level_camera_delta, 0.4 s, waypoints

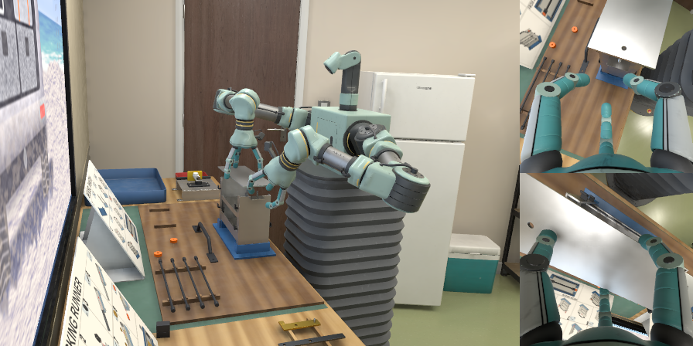R -47 362 1519, -2 100 4, 31 4 -95, 124, tips 0 -83 146, 56 28 151, -59 29 152. L 28 371 1279, -40 75 52, 46 -33 83, 56, tips 0 36 146, 31 -18 146, -31 -18 147. Base. Camera 611, 1 23 97, 100 -4 0

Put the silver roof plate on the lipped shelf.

R501505499499500500485t500501500i481497501m518497502 L500500500500500500501t500500500i500500500m500500500 B500500500
